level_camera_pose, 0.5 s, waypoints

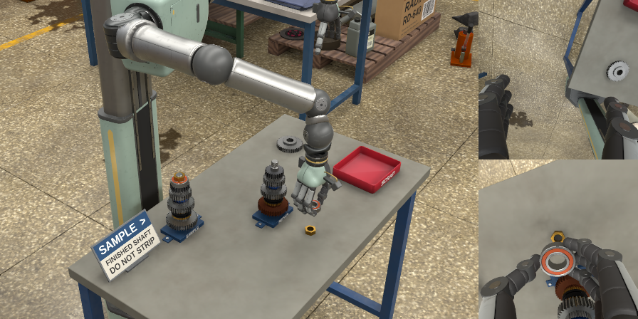R 204 1128 1453, 0 100 1, -76 0 -64, 41, tips 0 -31 144, 23 16 146, 0 28 147, -23 19 147. L 300 943 2132, 0 100 0, -43 0 -91, 126, tips 0 76 145, 23 -74 147, 0 -74 147, -23 -74 147. Base. Camera 2048, 0 56 83, 100 0 0
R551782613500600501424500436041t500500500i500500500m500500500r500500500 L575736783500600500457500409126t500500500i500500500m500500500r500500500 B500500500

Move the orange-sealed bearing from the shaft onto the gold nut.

R551792614500600500424500436027t500533486i500483493m500480494r500479492
